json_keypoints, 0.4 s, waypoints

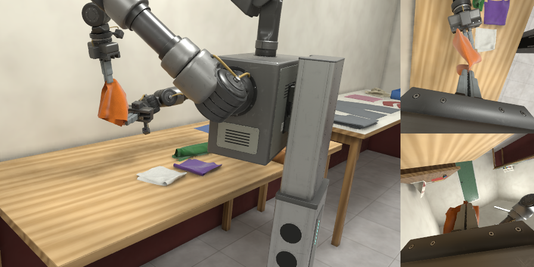R 515 49 1001, -21 97 -10, -98 -21 0, 2. L 540 113 1155, -5 -19 -98, -96 27 0, 3. Base. Camera -280 1061 1346, 42 -86 -28, -89 -46 7
{"right": {"points": [540.2, -68.0, 1012.9, 525.8, 51.1, 1001.0, 504.4, 46.5, 1000.9]}, "left": {"points": [546.1, 135.5, 1273.2, 529.3, 115.9, 1155.4, 551.2, 109.8, 1155.5]}, "base": [0.0, 0.0, 0.000]}

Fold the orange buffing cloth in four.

{"right": {"points": [530.9, -89.0, 1058.2, 520.4, 27.6, 1029.2, 495.9, 22.7, 1029.1]}, "left": {"points": [547.4, 143.9, 1266.7, 530.2, 117.7, 1150.4, 550.1, 112.5, 1150.4]}}
